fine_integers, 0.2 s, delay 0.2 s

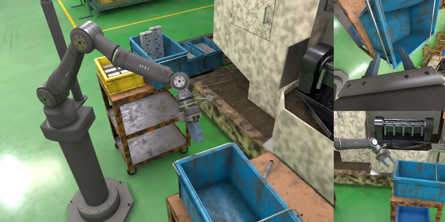R 246 730 1003, 54 34 -77, 65 41 64, 55. Camera 979 810 1709, -77 -20 -61, -19 98 -7
24581,73031,100348,12958,23468,8491,5502

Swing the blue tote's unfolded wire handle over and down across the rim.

26730,74249,97164,12949,23472,8472,5502
